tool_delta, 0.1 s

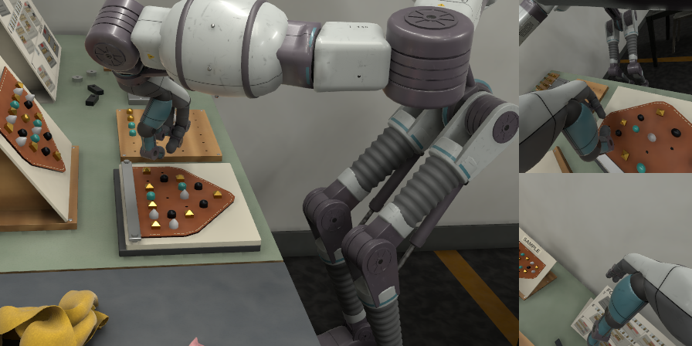R -387 157 1515, 0 100 0, -91 0 -41, 119, tips 21 -14 152, 30 130 154, 6 130 155. L -124 517 1162, -3 100 -5, -39 -6 -92, 7, tips 24 -38 133, 26 -78 135, 9 -54 92. Camera 1357, 3 42 91, 100 -8 0

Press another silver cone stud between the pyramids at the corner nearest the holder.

R500500500 L475443497501500500499t500500500i500501500m500500500
